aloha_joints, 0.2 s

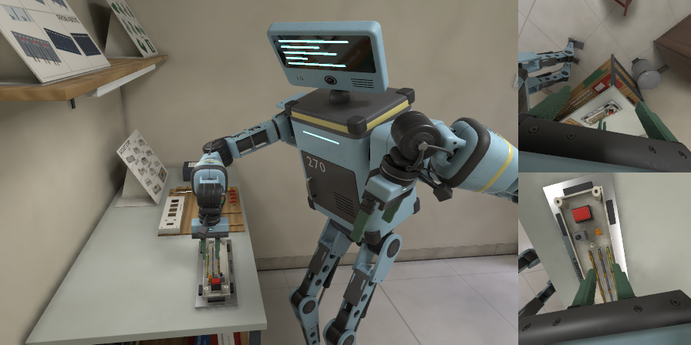R joints 89 18 -85 83 -109 86 -1, 507 -62 79, 1 0 -100, 91 -41 1, 29. L joints 10 93 34 119 116 -99 -44, 341 401 362, 5 -25 -97, 98 18 0, 110. Torso joints 464. Base. Camera 881 819 715, -49 -79 -35, -85 52 2
[0.167, 1.631, 0.589, 2.072, 2.025, -1.729, -0.770, 1.00, 1.560, 0.315, -1.486, 1.455, -1.904, 1.506, -0.017, 0.26, 0.464, 0.000, 0.000, 0.000]

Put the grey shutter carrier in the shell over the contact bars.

[0.167, 1.631, 0.590, 2.072, 2.025, -1.730, -0.769, 1.00, 1.541, 0.465, -1.487, 1.628, -1.906, 1.509, 0.007, 0.43, 0.464, 0.000, 0.000, 0.000]
